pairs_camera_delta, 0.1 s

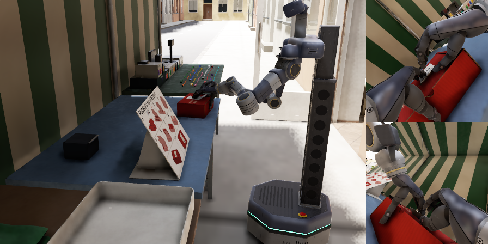R 141 -179 2099, -71 57 -42, -33 -79 -53, 20, tips 15 29 125, 21 63 126, 4 63 125, -13 63 121, -28 65 109. L 121 -121 2062, -43 80 42, 70 59 -40, 96, tips 15 13 123, 21 -106 124, 4 -107 125, -12 -107 122, -28 -104 102. Base. Camera 1398, -1 -95 -31

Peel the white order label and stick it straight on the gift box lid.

R: position x=+4 y=-1 z=+1 rotation rx=+0.0 ry=+0.0 rz=-0.1 grip=-2 thumb thumb_x=+0 thumb_y=+1 thumb_z=+0 index index_x=+0 index_y=+0 index_z=+0 middle middle_x=+0 middle_y=-1 middle_z=+0 ring ring_x=+0 ring_y=+0 ring_z=+0 little little_x=+0 little_y=+0 little_z=+0 | L: position x=+0 y=+10 z=+1 rotation rx=-1.4 ry=+0.4 rz=-1.9 grip=-7 thumb thumb_x=+1 thumb_y=-1 thumb_z=+1 index index_x=+1 index_y=+14 index_z=+4 middle middle_x=+0 middle_y=+8 middle_z=+1 ring ring_x=+0 ring_y=+0 ring_z=+0 little little_x=+0 little_y=+0 little_z=+0 | base forward=+0 left=+0 turn_left=+0.0
